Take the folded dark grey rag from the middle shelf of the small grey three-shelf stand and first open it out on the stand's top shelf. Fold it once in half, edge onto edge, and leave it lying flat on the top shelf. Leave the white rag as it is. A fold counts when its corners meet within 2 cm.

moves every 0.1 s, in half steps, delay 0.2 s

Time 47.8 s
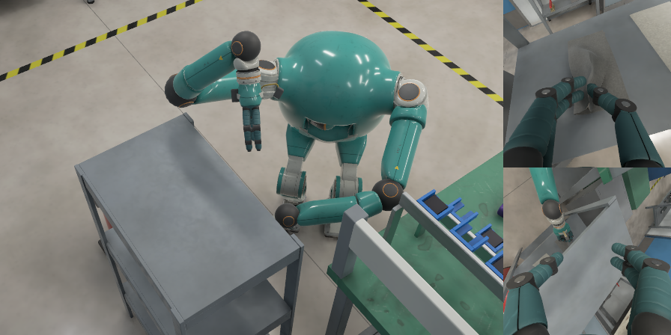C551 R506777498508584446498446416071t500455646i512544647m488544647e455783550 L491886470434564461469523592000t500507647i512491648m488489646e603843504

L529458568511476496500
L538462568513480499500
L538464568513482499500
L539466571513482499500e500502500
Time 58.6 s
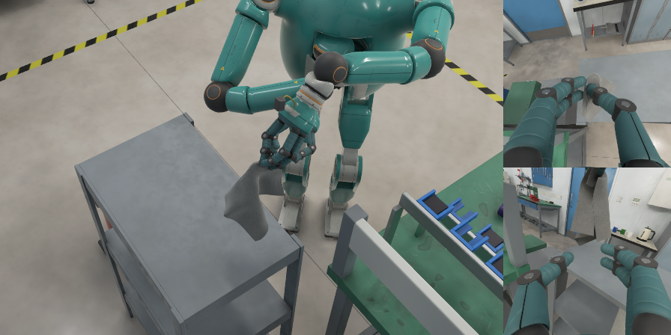C551 R526778490458509410412474539039t500471645i512528646m488528646e482797559 L512743454444564447446520582000t500506647i512491648m488488646e607728519

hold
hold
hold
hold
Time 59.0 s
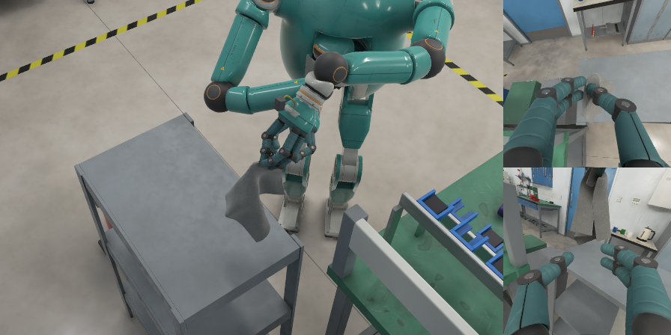C551 R526778490458509410412474539039t500471645i512528646m488528646e482797559 L512743454444564447446520582000t500506647i512491648m488488646e607728519

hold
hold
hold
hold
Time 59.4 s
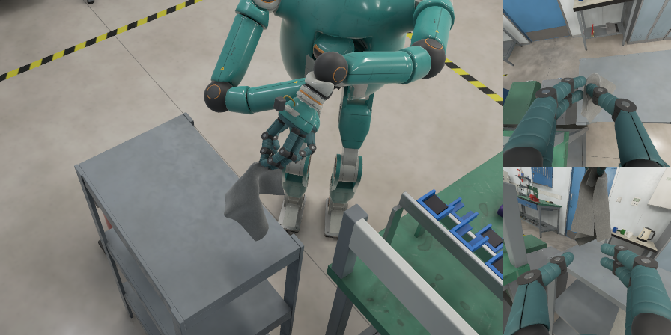C551 R526778490458509410412474539039t500471645i512528646m488528646e482797559 L512743454444564447446520582000t500506647i512491648m488488646e607728519

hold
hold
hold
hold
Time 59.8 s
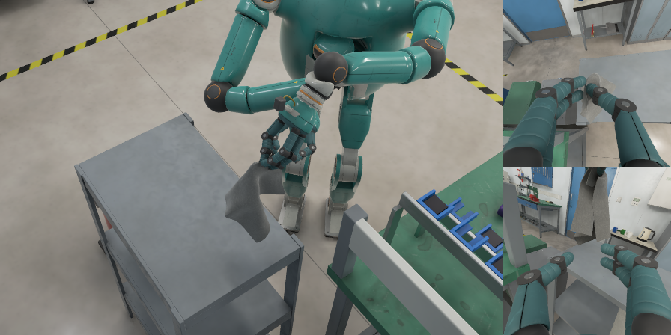C551 R526778490458509410412474539039t500471645i512528646m488528646e482797559 L512743454444564447446520582000t500506647i512491648m488488646e607728519

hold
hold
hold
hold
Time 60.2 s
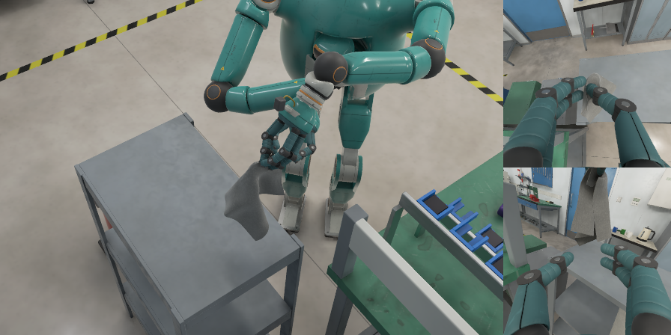C551 R526778490458509410412474539039t500471645i512528646m488528646e482797559 L512743454444564447446520582000t500506647i512491648m488488646e607728519

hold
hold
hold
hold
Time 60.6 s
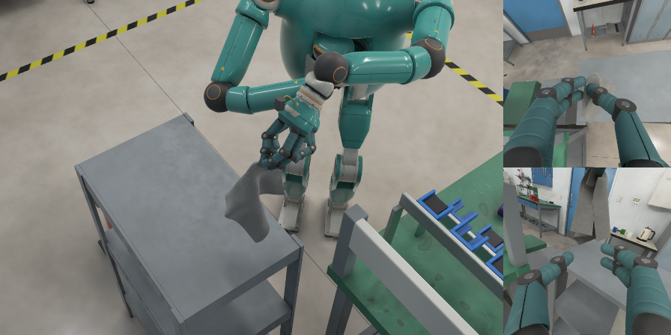C551 R526778490458509410412474539039t500471645i512528646m488528646e482797559 L512743454444564447446520582000t500506647i512491648m488488646e607728519

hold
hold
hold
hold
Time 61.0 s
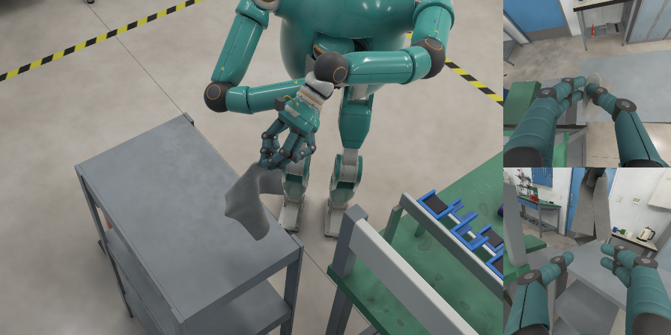C551 R526778490458509410412474539039t500471645i512528646m488528646e482797559 L512743454444564447446520582000t500506647i512491648m488488646e607728519

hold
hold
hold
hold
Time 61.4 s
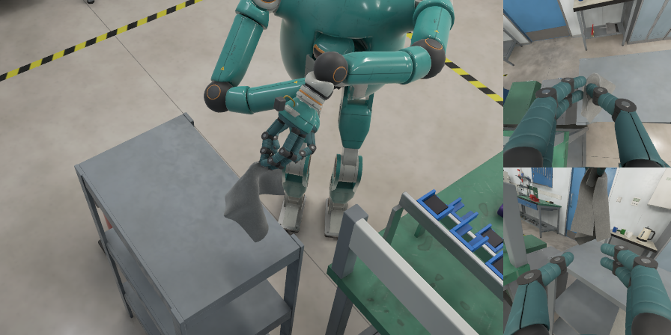C551 R526778490458509410412474539039t500471645i512528646m488528646e482797559 L512743454444564447446520582000t500506647i512491648m488488646e607728519

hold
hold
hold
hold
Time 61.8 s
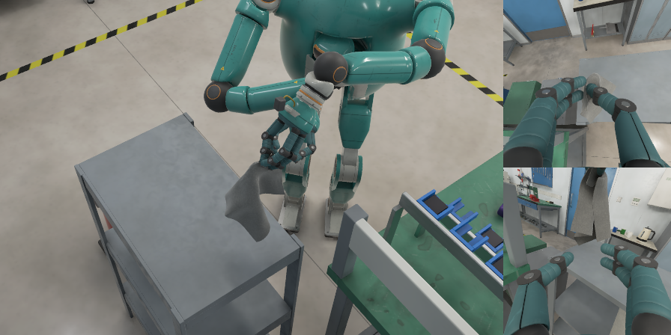C551 R526778490458509410412474539039t500471645i512528646m488528646e482797559 L512743454444564447446520582000t500506647i512491648m488488646e607728519

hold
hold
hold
Rt500502500i500499500m500499500 L502500502500494500500
Rt500503500i500498500m500498500 L501500504500486500500
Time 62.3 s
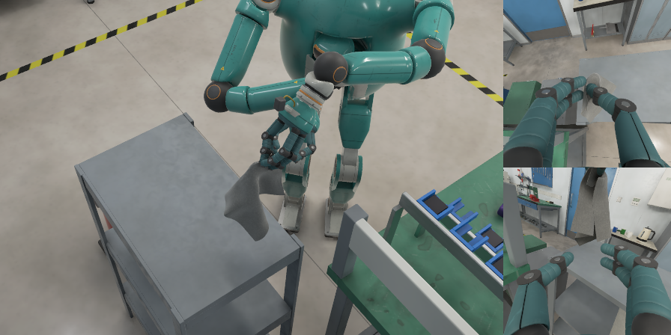C551 R526778490458509410412474539039t500471645i512528646m488528646e482797559 L512743454444564447446520582000t500506647i512491648m488488646e607728519

Rt500507498i500495499m500495499 L503498507500476500500
R500500498t500500501i500499500m500499500 L504500511500468500500
R500498490498506498500t500498500e515508497 L503500513500466500500
R500496482499510494500e530512495 L504500511500466500500
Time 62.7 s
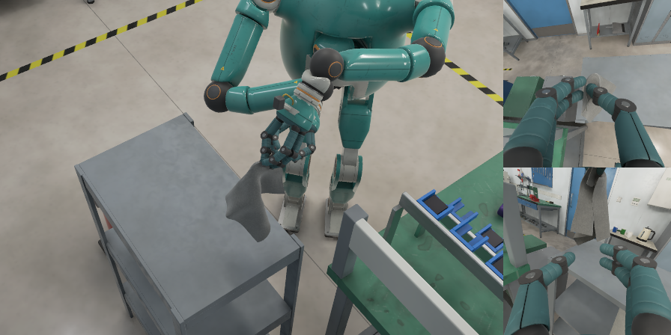C551 R526778490458509410412474539034t500475645i512526646m488526646e482797559 L513743454449564442438520576000t500506647i512491648m488488646e606727520

R501496480499512494500t500499500e537512492 L504500509500466500500
R501496478497514493500e537510490 L504500511500466500500
R501494478497514493500e539508491 L504500511500466498500
R501494476497514493500e539506491 L504498511498466498500
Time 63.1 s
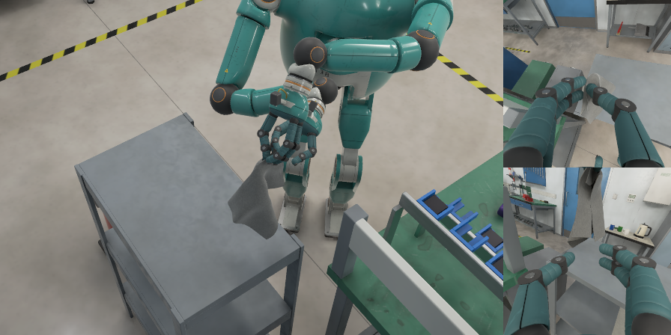C551 R526777487453510412413477544035t500473645i512525646m488525646e487799557 L514743456466564431421519558000t500506647i512491648m488488646e601724523

R500494475498514491500e539504491 L504500511500466500500
R501496478500512492500e537504490 L504502509500466500500
R500494482499510494500e534504494 L502500509500470500500
R499498485499510496500e531506497 L502500509500476500500
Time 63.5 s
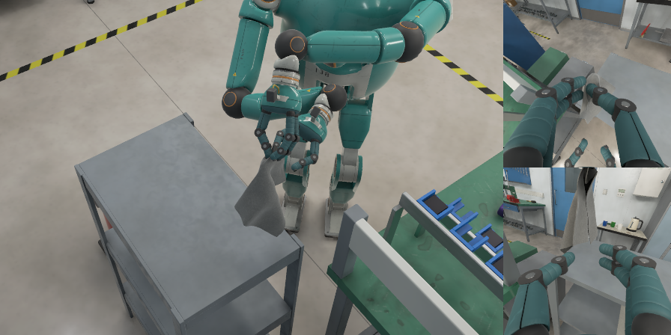C551 R526777482444512418418483554035t500473645i512526646m488525646e496800555 L515743459485564425409520535000t500506647i512491648m488488646e593722528

R501498488498508498500e527506500 L503500507500482500500
R502498490498504498500e520506501 L501500504500488500500
hold
R500500500500500500500
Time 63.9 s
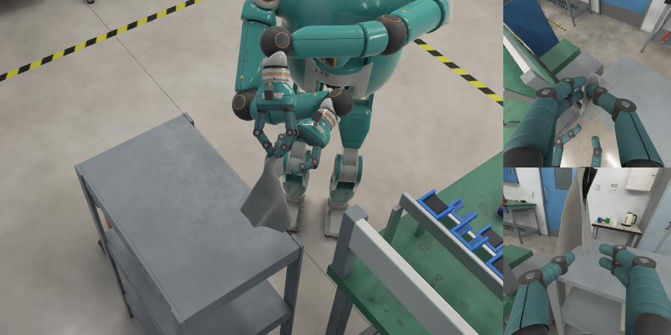C551 R526776478438514422421486560035t500473645i512526646m488526646e503801554 L516743460499564423403519517000t500506647i512490648m488488646e584721533

hold
hold
hold
hold
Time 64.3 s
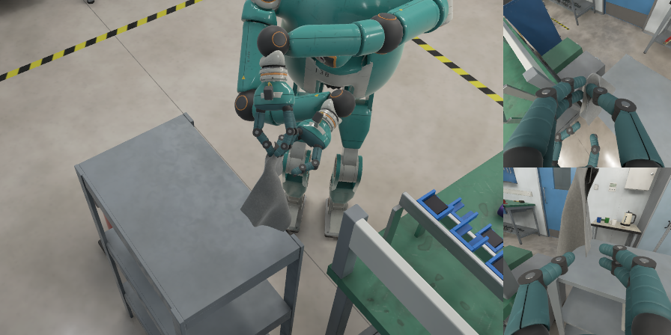C551 R526776478438514423422487561035t500473645i512526646m488526646e504802554 L516742460501564423403520515000t500506647i512490648m488488646e583721534

hold
hold
hold
hold
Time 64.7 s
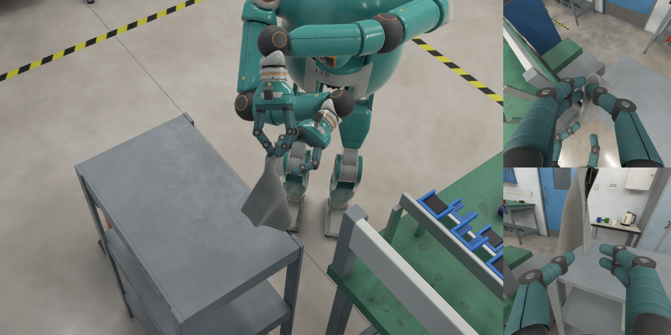C551 R526776478438514423422486561035t500473645i512526646m488526646e504802554 L516742460501564423403520515000t500506647i512490648m488488646e583721534

hold
R497496493t500505500i500496500m500496500
R492494488e510504502
R489494483t500505500i500496500m500496500e511506505
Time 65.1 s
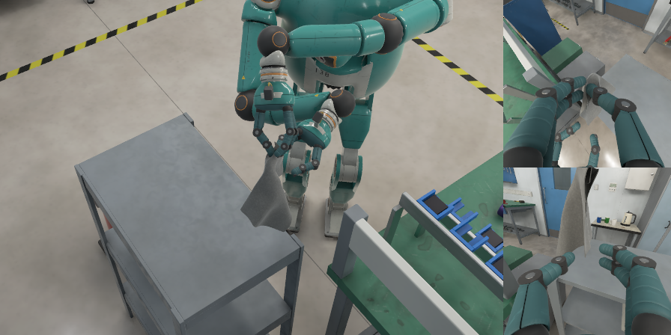C551 R526776478438514423422486561035t500473645i512526646m488526646e504802554 L516743460501564423403520515000t500506647i512490648m488488646e583721534

R486498480t500505500i500496500m500496500e507506504
R484500480t500505500i500496500m500496500e505504503
R484504480t500505500i500496500m500496500e505506505 L500502500
R488502483t500505500i500496500m500496500e505506503
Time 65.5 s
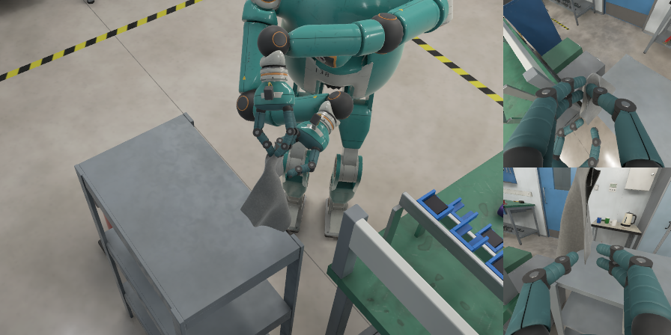C551 R524774474438514423422487561025t500479645i512521646m488521646e505802555 L516742460501564423403520515000t500506647i512490648m488488646e583721534

R489502487t500505500i500496500m500496500e507506504
R492502492t500505500i500496500m500496500
R497500495500500500500t500505500i500496500m500496500
Rt500505500i500496500m500496500
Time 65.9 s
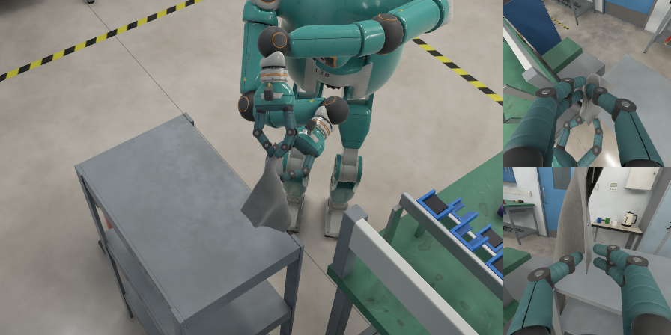C551 R522775471438514423422487561015t500485645i512517646m488517646e506804556 L516743460501564423403520515000t500506647i512490648m488488646e583722534

Rt500505500i500496500m500496500 L500500500
Rt500505500i500495500m500495500
Rt500505500i500495500m500495500
Rt500505500i500495500m500495500
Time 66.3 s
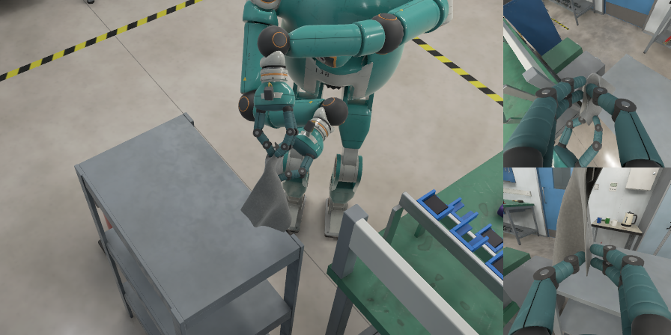C551 R521775470438514423422486561003t500492645i512512646m488512646e507804556 L516743460501564423403520515000t500506647i512490648m488488646e583721534

Rt500506500i500494500m500494500
Rt500502499i500493499m500493499
Ri500491498m500492498
Rt500506498i500495498m500496498
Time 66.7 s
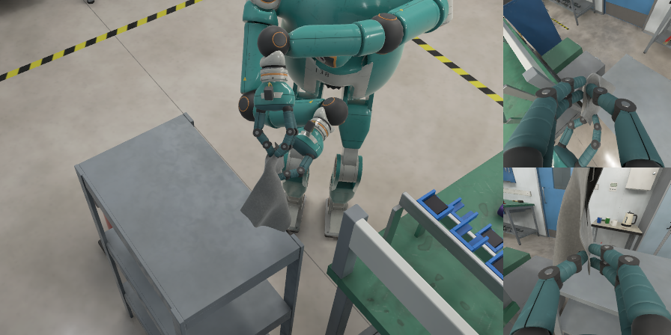C551 R521775470438514423422486561000t500494647i512510648m488509648e507804556 L516743460501564423403520515000t500506647i512490648m488488646e583721534

Rt500512495i500492496m500493497
Rt500517492i500489494m500490495
Rt500518491i500486493m500487494
hold
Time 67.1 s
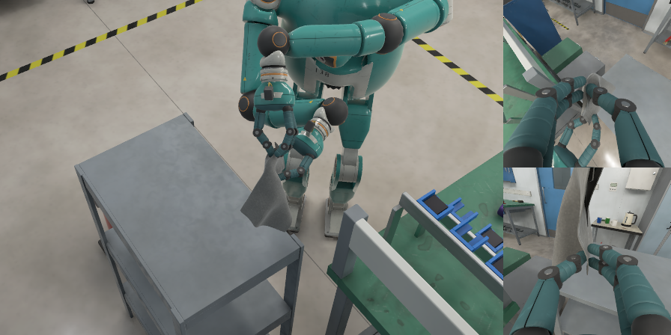C551 R521775470438514423422486561000t500493647i512509648m488507648e507804556 L516743460501564423403520515000t500506647i512490648m488488646e583721534

hold
hold
hold
hold
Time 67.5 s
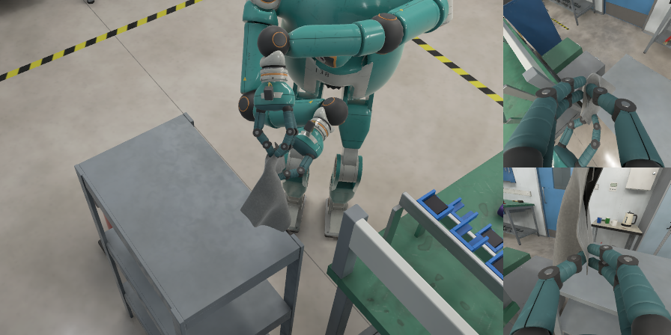C551 R521775470438514423422486561000t500494647i512509648m488507648e507804556 L516743460501564423403520515000t500506647i512490648m488488646e583721534

hold
hold
hold
hold
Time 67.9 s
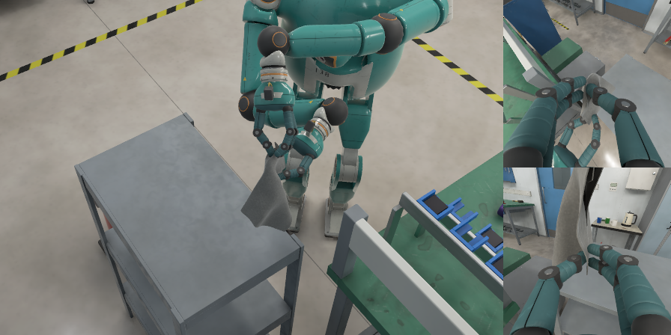C551 R521775470438514423422486561000t500494647i512509648m488507648e507804556 L516743460501564423403520515000t500506647i512490648m488488646e583721534

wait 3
R498500500
R495500503503500503500 L498502500498510500500
R490500508507500504500 L498502500496522501500
R485500511511498507500 L498504498493534503500
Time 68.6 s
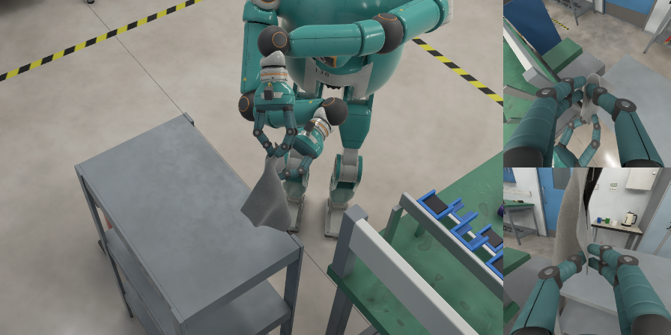C551 R521775470438514423422486561000t500494647i512509648m488507648e506804556 L516743460501564423403520515000t500506647i512490648m488488646e583721534

R482500514512498509500 L497506497491544504500
R478500517514498509500 L494508499489548504500
R475498519514500509500 L494506499489548504500
R470494524518500512500 L492508498491546504500
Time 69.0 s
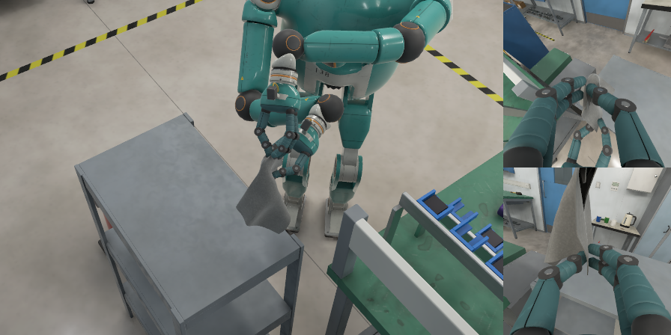C551 R518775472438516423422478559000t500494647i512509648m488507648e504804557 L515744460481560422409520537000t500506647i512490648m488488646e597722525

R462488530522498513500e477504509 L490510498491544504500
R448474539525498516500e489512514 L488510497491544504500
R436458545529498519500e503514513 L486512497491542502500
R433442542529498519500e514506501 L486510497493534503500
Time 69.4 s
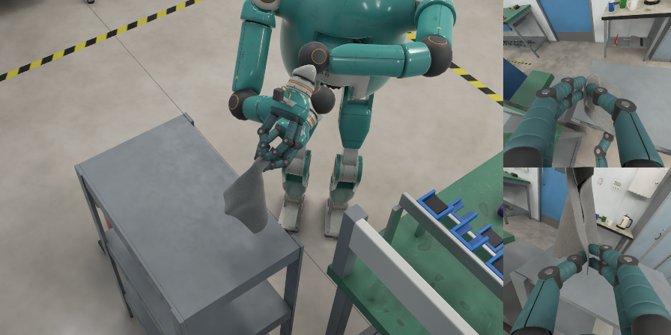C551 R511774477437521425424464554000t500494647i512509648m488507648e499805558 L513746460453553429427521564000t500506647i512490648m488489646e611727519

R434430536527498518500e524492487 L486508497493528503500
R441422523527498518500e531474470 L489510493493524503500
R446416512529500519500i500487494e537456455 L492510492493522503500
R449410499530500521500e539438445 L490514490496526501500
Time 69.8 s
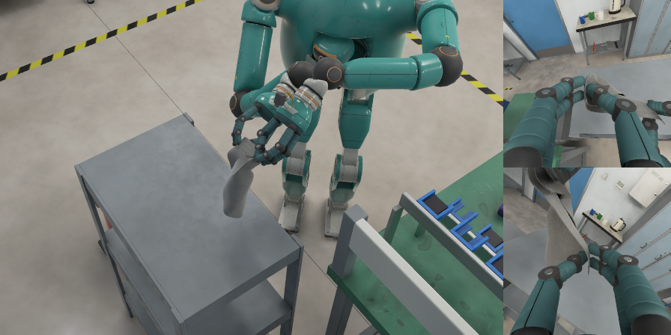C551 R497762486437528428428444542000t500494647i512508648m488507648e501806559 L509748461435549442446524581000t500507647i512489649m488491646e617732516

R454410485532500522500e538426443 L487518487494528501500
R463418475535500525500e531420448 L482520488494530501500
R470432470537498527500e524426456 L487526487494528499500
R477450474530498523500e521444470 L491526488494524499500
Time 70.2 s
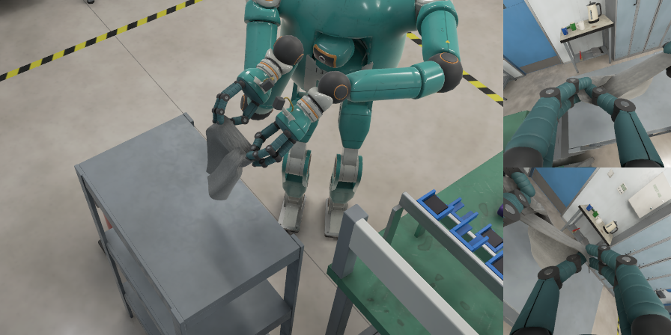C551 R487744485434534433437426524000t500493647i512505646m488507648e509793548 L504750462423544455463527589000t500505646i512499646m488492646e618736515

R484466482521500517500t500521490i500495498e519462482 L497526487494516499500
R489476493508502510500e509478490 L503522488497508497500
Re501490496
R493486505497502503500
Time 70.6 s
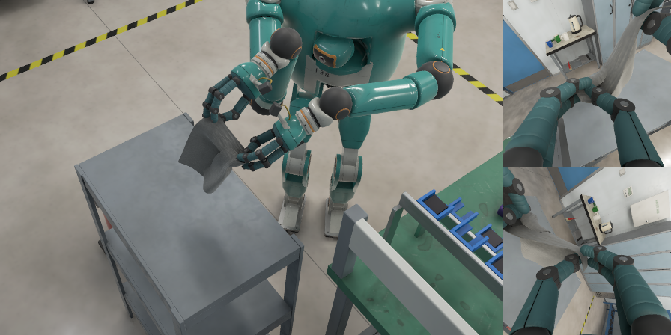C551 R483736479431539440449414503000t500489649i512498643m488507648e515782541 L500751461414541468480531593000t500504646i512499646m488492645e614742516

hold
hold
R493486503
hold
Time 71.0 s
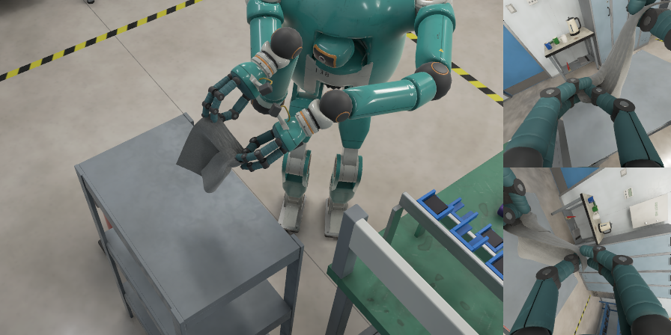C551 R483735479430539440451413501000t500489649i512498643m488507648e515781541 L500751461414540469481531593000t500504646i512499646m488492645e613743516

hold
hold
hold
hold
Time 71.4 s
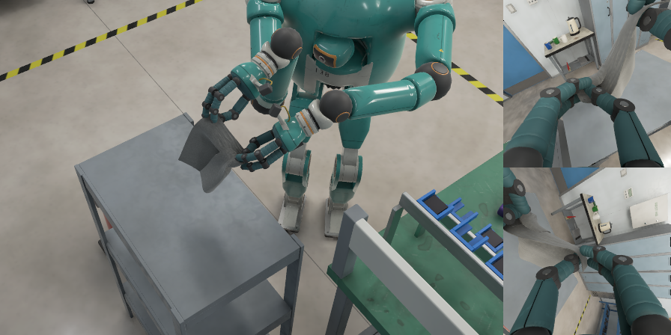C551 R483735479430539440451413501000t500489649i512498643m488507648e515781541 L500751461414540469481531593000t500504646i512499646m488492645e613743516

hold
hold
hold
hold
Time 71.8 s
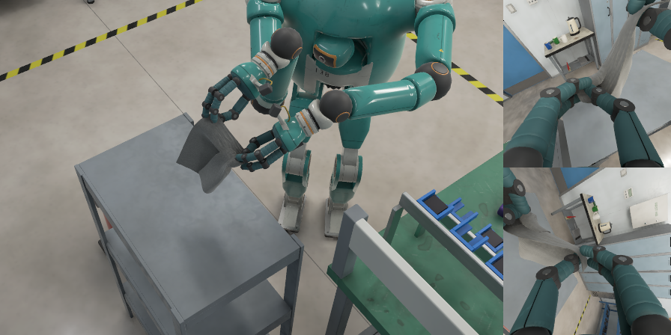C551 R483735479430539440451413501000t500489649i512498643m488507648e515781541 L500751461414540469481531593000t500504646i512499646m488492645e613743516

hold
hold
hold
hold
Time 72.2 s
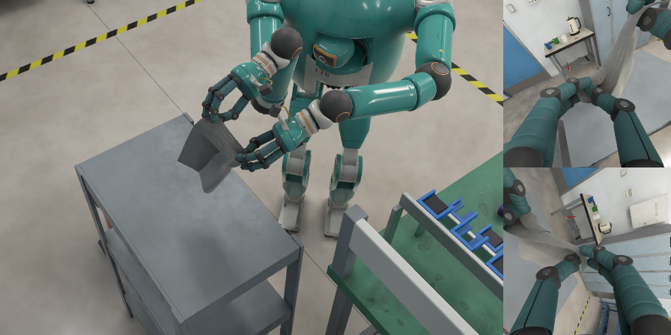C551 R483735479430539440451413501000t500489649i512498643m488507648e515781541 L500751461414540469481531593000t500504646i512499646m488492645e613743516

hold
L500500500500500500500
hold
hold
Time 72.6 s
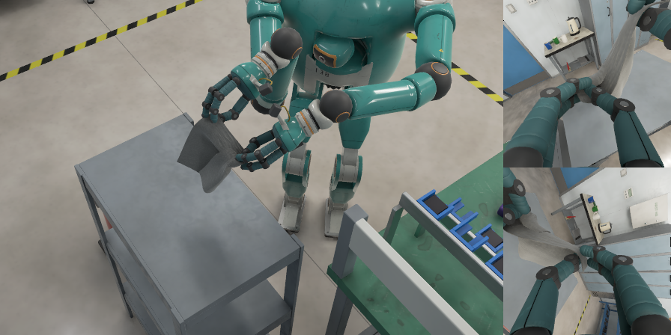C551 R483735479430539440451413501000t500489649i512498643m488507648e515781541 L500751461414540469481531593000t500504646i512499646m488492645e613743516

hold
hold
L500500500500500500500
hold
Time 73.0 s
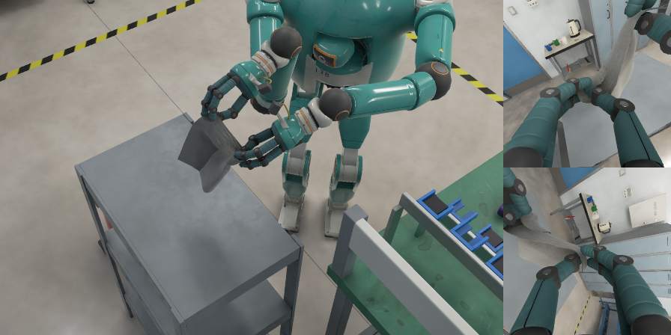C551 R482734479430539440451413502000t500489649i512499644m488506647e515781541 L499750462413539469480530593000t500504646i512499646m488492645e613742516

hold
hold
hold
L500500500500500500500
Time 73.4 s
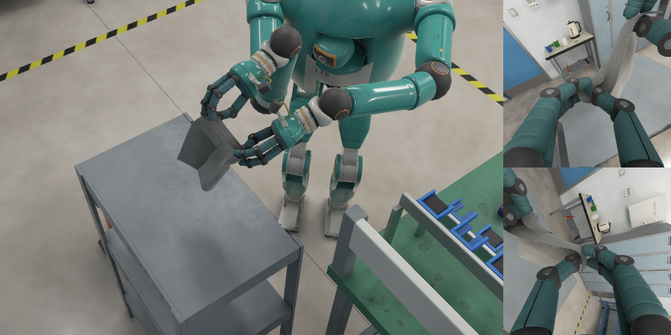C551 R482734479429538440451413502000t500490649i512500644m488506647e515781541 L499749462413538469480530593000t500504646i512499646m488492645e613742516

hold
hold
hold
hold
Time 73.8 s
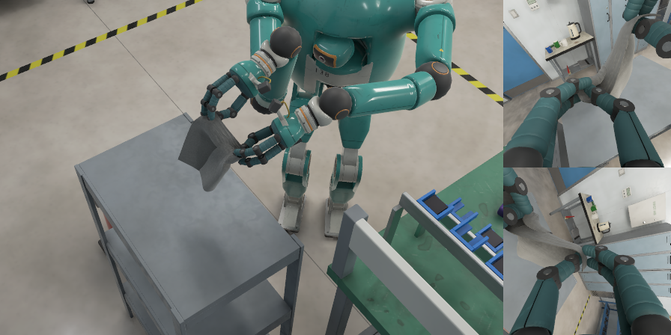C551 R482734479429538440451413502000t500490649i512501645m488506647e515781541 L499748462412537469480530593000t500504646i512499646m488492645e613742516

Lt500487492i500506496m500506497
Lt500501497i500494500m500497500
Lt500516499i500482501m500487501
Lt500520500i500480501m500483502
Lt500522501i500483501m500484502
Lt500512500m500492500
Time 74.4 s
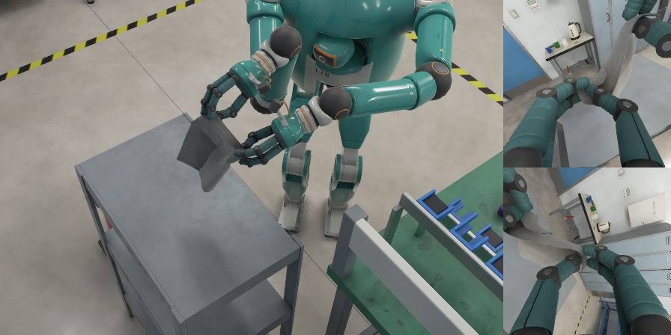C551 R482734479429538440451413503000t500490649i512501645m488506647e515781541 L499748462412537469480530593001t500508645i512492646m488488645e613742516

Lt500504500m500498500
Li500498500
Lt500499500
hold
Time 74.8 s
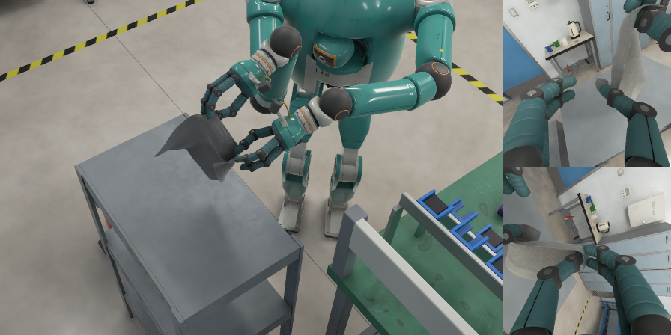C551 R482733479429538440451413503000t500490648i512503645m488505646e515780541 L499749462413538469480530593035t500527645i512476647m488474646e613743516

hold
hold
hold
hold
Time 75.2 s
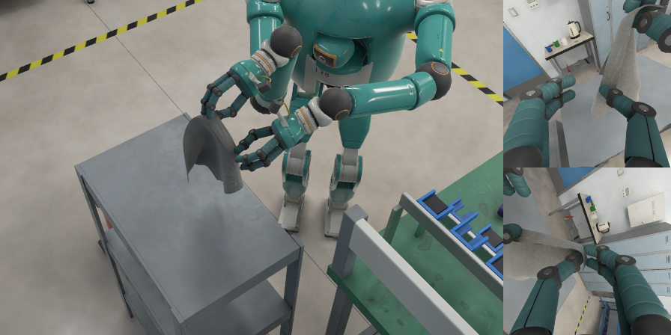C551 R482733479429538440451413503000t500490648i512503645m488505646e515780541 L499749462413538469480530593035t500527645i512475647m488475646e613742516

hold
hold
hold
hold
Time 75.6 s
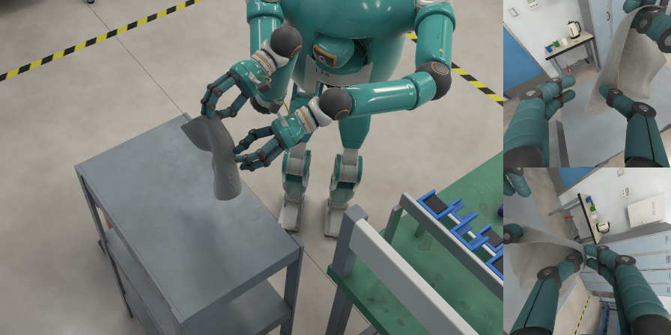C551 R482733479429538440451413503000t500490648i512503645m488505646e515780541 L499749462413538469480530593035t500527645i512475647m488475646e613742516

hold
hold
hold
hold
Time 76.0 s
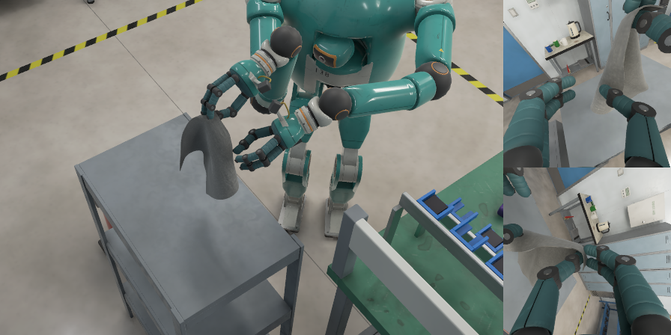C551 R482733479429538440451413503000t500490648i512503645m488505646e515780541 L499749462413538469480530593035t500527645i512475647m488475646e613742516

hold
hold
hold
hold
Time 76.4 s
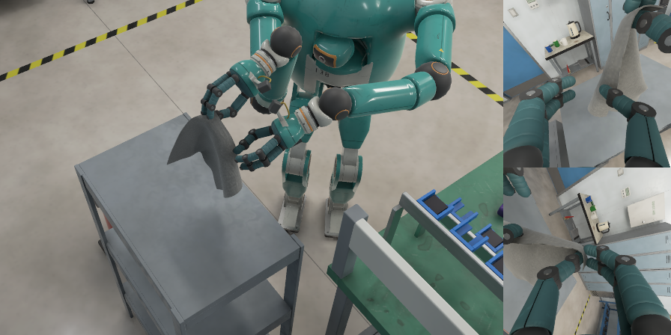C551 R482733479429538440451413503000t500490648i512503645m488505646e515780541 L499749462413538469480530593035t500527645i512475647m488475646e613742516

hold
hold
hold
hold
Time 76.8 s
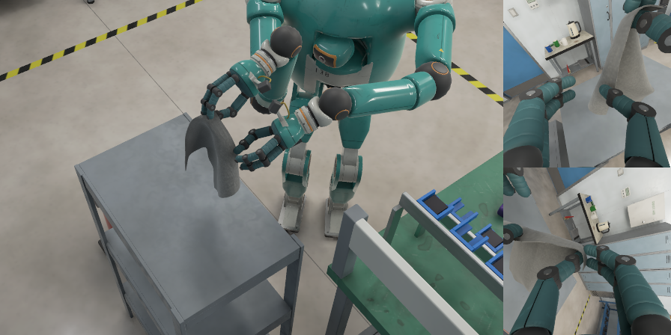C551 R482733479429538440451413503000t500490648i512503645m488505646e515780541 L499749462413538469480530593035t500527645i512475647m488475646e613742516

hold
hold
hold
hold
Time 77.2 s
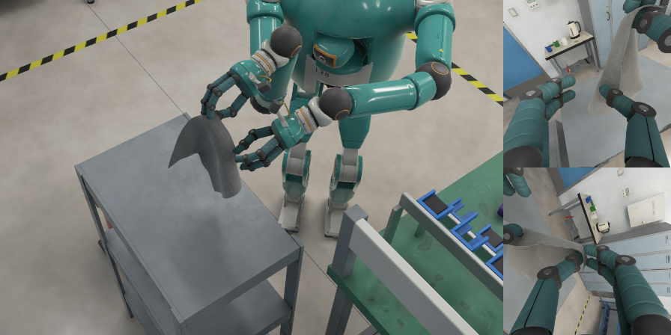C551 R482733479429538440451413503000t500490648i512503645m488505646e515780541 L499749462413538469480530593035t500527645i512475647m488475646e613742516

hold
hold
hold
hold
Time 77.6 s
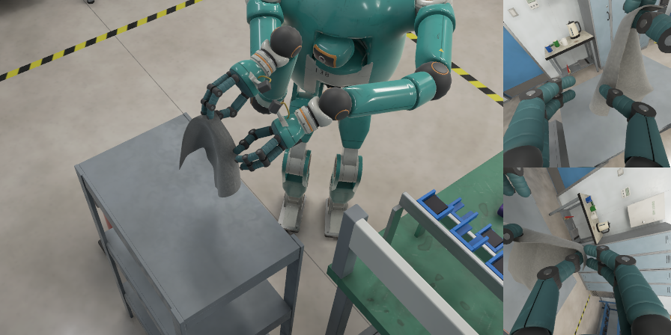C551 R482733479429538440451413503000t500490648i512503645m488505646e515780541 L499749462413538469480530593035t500527645i512475647m488475646e613742516

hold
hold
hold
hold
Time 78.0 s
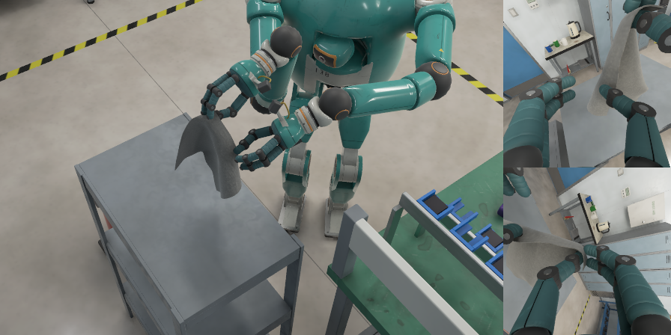C551 R482733479429538440451413503000t500490648i512503645m488505646e515780541 L499749462413538469480530593035t500527645i512475647m488475646e613742516

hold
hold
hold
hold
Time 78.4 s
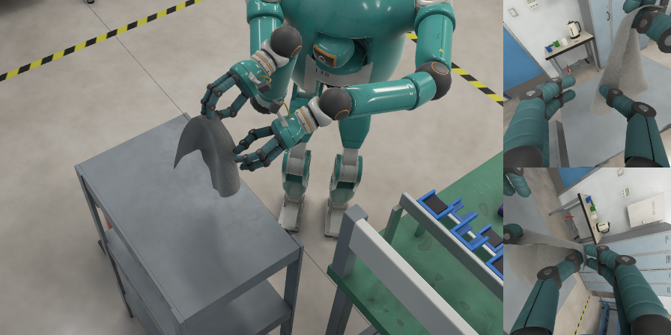C551 R482733479429538440451413503000t500490648i512503645m488505646e515780541 L499749462413538469480530593035t500527645i512475647m488475646e613742516

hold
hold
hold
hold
